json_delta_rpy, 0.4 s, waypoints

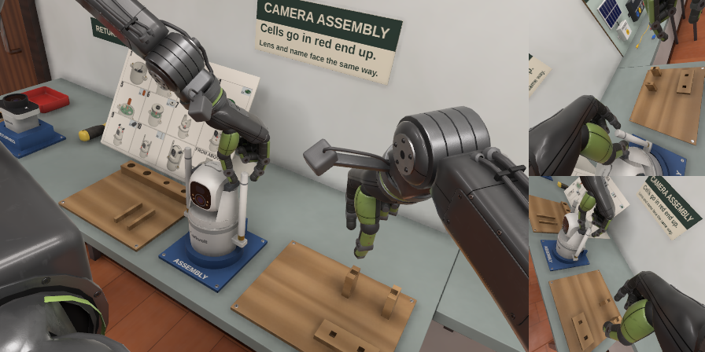R 436 -161 237, 0 -1 -100, 68 73 0, 24, tips 15 20 125, 15 74 126, 6 44 74, -10 41 66, -21 39 59. L 446 72 207, 0 0 -100, -88 47 -1, 11, tips 15 -28 124, 15 -65 126, 6 -43 74, -10 -40 66, -21 -39 59. Base. Camera 26 -361 608, 61 56 -55, 71 -70 7

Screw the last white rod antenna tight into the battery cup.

{"right": {"position": {"x": 0.8, "y": 1.7, "z": -0.4}, "thumb": {"thumb_x": -0.1, "thumb_y": 0.1, "thumb_z": 0.0}, "index": {"index_x": -0.1, "index_y": 0.5, "index_z": 0.0}, "middle": {"middle_x": -0.1, "middle_y": 0.1, "middle_z": 0.2}, "ring": {"ring_x": -0.1, "ring_y": 0.0, "ring_z": 0.1}, "little": {"little_x": 0.3, "little_y": 0.0, "little_z": -0.1}}, "left": {"position": {"x": 1.5, "y": 1.4, "z": 0.2}, "rotation": {"roll": -0.4, "pitch": 0.2, "yaw": 43.7}, "thumb": {"thumb_x": 0.0, "thumb_y": 0.7, "thumb_z": 0.1}, "index": {"index_x": -0.7, "index_y": -0.3, "index_z": 0.0}, "middle": {"middle_x": 0.0, "middle_y": -0.2, "middle_z": -0.6}, "ring": {"ring_x": -0.1, "ring_y": 0.1, "ring_z": -0.1}, "little": {"little_x": 0.3, "little_y": 0.0, "little_z": 0.0}}, "base": {"forward": 0.1, "left": 0.2, "turn_left": 0.0}}
